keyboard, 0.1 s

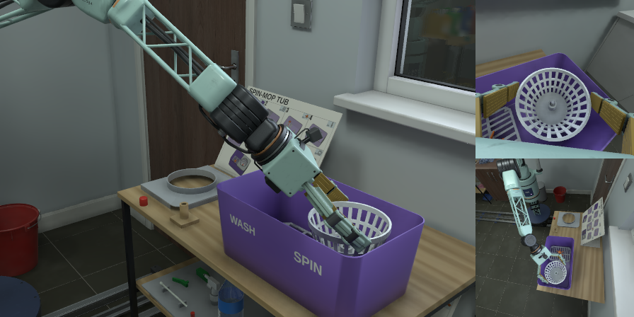R 244 525 963, 71 71 2, 3 0 -100, 176. Base. Camera 691, 0 37 93, 100 -1 0

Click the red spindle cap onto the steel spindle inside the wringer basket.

> a1 r13 w1
